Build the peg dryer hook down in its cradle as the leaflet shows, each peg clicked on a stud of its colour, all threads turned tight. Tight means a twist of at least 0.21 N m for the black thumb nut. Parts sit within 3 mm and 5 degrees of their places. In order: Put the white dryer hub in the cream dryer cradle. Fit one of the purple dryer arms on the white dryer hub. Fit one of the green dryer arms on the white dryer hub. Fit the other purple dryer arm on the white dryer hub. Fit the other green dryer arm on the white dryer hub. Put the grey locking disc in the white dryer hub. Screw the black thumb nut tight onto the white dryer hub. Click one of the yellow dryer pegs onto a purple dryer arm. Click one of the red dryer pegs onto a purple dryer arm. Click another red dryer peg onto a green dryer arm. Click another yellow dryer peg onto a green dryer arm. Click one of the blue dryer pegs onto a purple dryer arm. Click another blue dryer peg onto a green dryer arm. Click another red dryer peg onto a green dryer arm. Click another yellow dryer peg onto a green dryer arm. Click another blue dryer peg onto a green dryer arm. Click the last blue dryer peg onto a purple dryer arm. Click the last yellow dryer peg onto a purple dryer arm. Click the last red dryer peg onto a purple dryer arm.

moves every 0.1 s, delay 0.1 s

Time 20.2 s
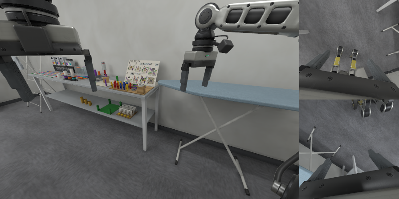C526 R544533346500600500412500452110e594492296 L452523304500600500588500548110e420481241 E473526

hold
R500498500 L500498500
R500493500e500493500 L500493500e500493500
R500486500e500486500 L500486500e500485500
R500481500e500481500 L500480500e500481500
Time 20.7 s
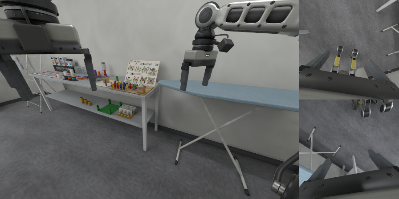C526 R544532346500600500412500452110e594493296 L452522304500600500588500548110e420482241 E473526

R500476500e499479500 L500476500e501480500
R500476500e499478500 L500476500e501479500
R500478500e499478500 L500478500e501479500
R500479500e500479500 L500480500e500480500
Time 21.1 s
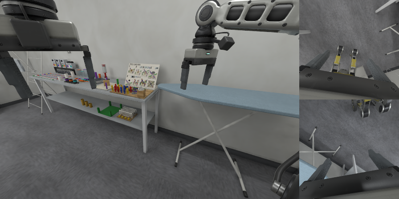C526 R544531346500600500412500452110e594491296 L452521304500600500588500548110e420481241 E473526

R500480500e500480500 L500480500e500480500
R500481500e500480500 L500480500e500480500
R500481500e500480500 L500481500e500480500
R500481500e500480500 L500482500e499480500
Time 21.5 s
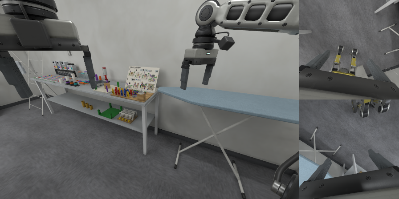C526 R544531346500600500412500452110e593492296 L452521304500600500588500548110e421482241 E473526

R500479500e500480500 L500480500e500480500
R500480500e500481500 L500480500e500480500
R500481500e500481500 L500481500e500480500
R500483500e501481500 L500483500e499481500
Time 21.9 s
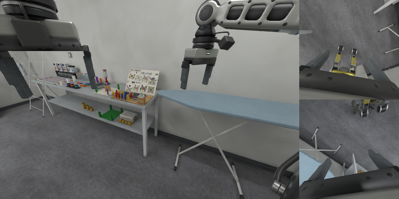C526 R544531346500600500412500452110e594492296 L452521304500600500588500548110e421482241 E473526

R500487500e502483501 L500487500e498481500
R500494500e502490501 L500493500e498489500
hold
hold
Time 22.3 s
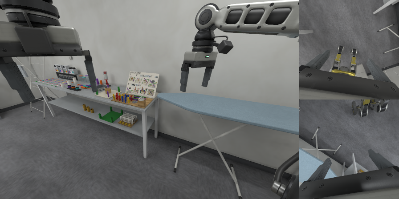C525 R544533346500600500412500452110e594492296 L452523304500600500588500548110e420481241 E473526

hold
hold
hold
B502500501
B507500505
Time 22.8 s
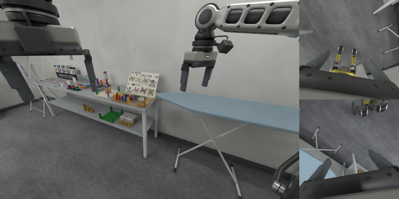C526 R544533346500600500412500452110e594492296 L452523304500600500588500548110e420481241 E473526

B514500510
B521500514
B528501518
B534501522
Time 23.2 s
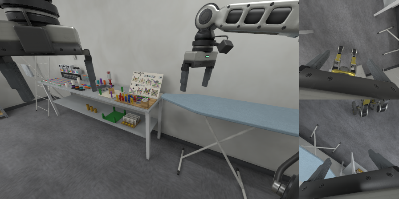C525 R544533346500600500412500452110e595492294 L452523304500600500588500548110e421481240 E473526

R499500501 B540501526
R499500501 B545501529
B550501533
L499500500 B554502536
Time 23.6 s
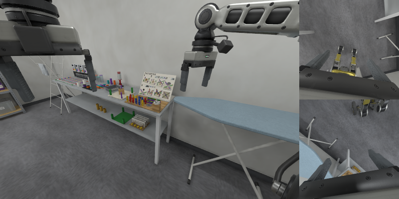C525 R544533346500600500412500452110e594492296 L452523304500600500588500548110e420481241 E473526

B558502538
B562502541
B565503543
R499500501 L499501500 B567503544
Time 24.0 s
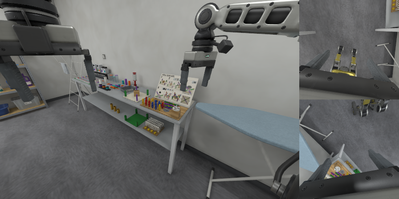C526 R544533346500600500412500452110e597492291 L452523304500600500588500548110e422481239 E473526

B569503546
B570503547
B571503547
B571503546
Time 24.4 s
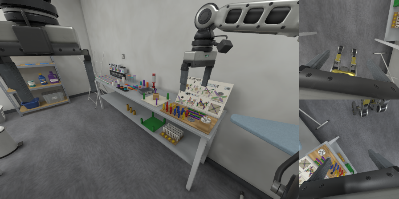C526 R544533346500600500412500452110e597492291 L451523304500600500588500548110e422481239 E473526

B570503546
B568503545
B566503544
B564502542
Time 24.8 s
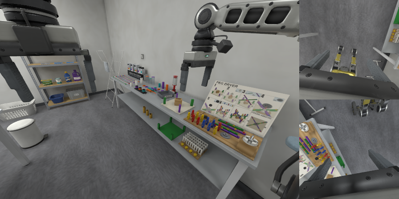C526 R544533346500600500412500452110e597492291 L451523304500600500588500548110e422481239 E473526

B561502540
B557502538
B552502535
B547502531
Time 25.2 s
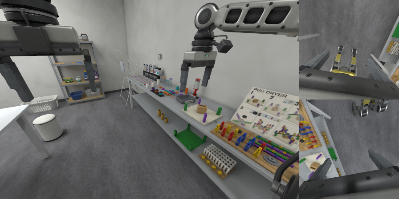C526 R544533346500600500412500452110e596492292 L452523304500600500588500548110e421481239 E473526

R501500499 B542501528
B537501525
L501499500 B531500521
B525500516
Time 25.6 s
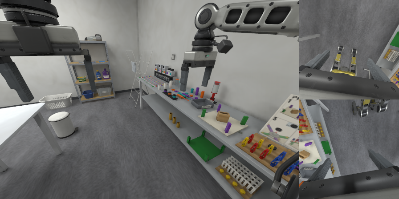C526 R544533346500600500412500452110e595492294 L452523304500600500588500548110e421481240 E473526

B519500512
B512500508
R501499499
hold
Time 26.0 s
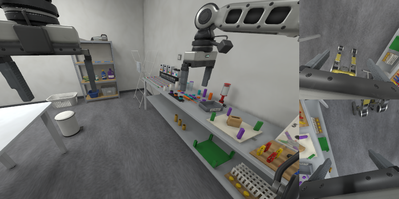C526 R544533346500600500412500452110e594492296 L452523304500600500588500548110e420481241 E473526

hold
hold
hold
B501500499
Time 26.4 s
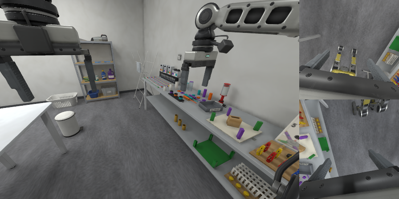C526 R544533346500600500412500452110e594492296 L452523304500600500588500548110e420481241 E473526

B504500495
B509500488
B514500480
B520499473
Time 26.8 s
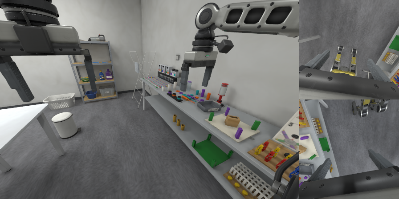C525 R544533346500600500412500452110e594492296 L452523304500600500588500548110e420481240 E473526

R501500500 B525499467
L501500501 B530499460
B534499454
B538498448
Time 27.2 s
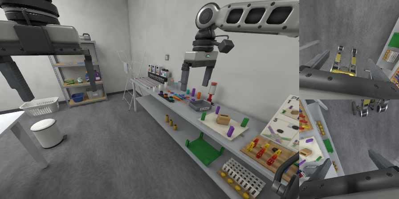C525 R544533346500600500412500452110e594492296 L452523304500600500588500548110e420481241 E473526

B542498443
B545497438
L500501501 B549497433
R501500500 B552497429
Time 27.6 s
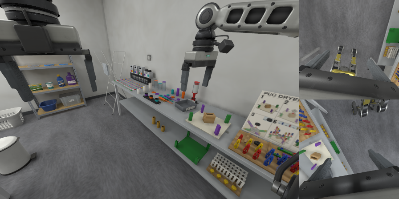C525 R544532346500600500412500452110e594492296 L452523304500600500588500548110e421481236 E473526

B554496426
B556496423
B558496421
B559496419
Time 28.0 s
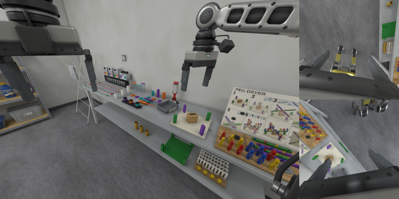C526 R545532346500600500412500452110e594492296 L452523304500600500588500548110e421481236 E473526

B559495419
B560495418
B560495418
B559496419
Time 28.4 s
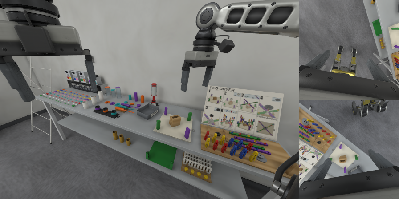C526 R545532346500600500412500452110e594492296 L452523304500600500588500548110e421481235 E473526

R501500500 B557496421
L501499500 B556496423
B554496426
B552497430
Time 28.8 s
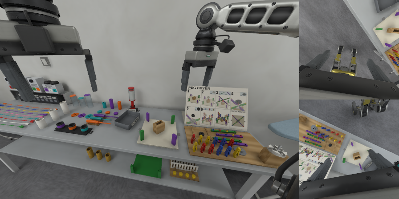C526 R545532346500600500412500452110e594492296 L452523304500600500588500548110e421481236 E473526

B549497434
L500500499 B546497438
R500500500 B542497442
B538498447
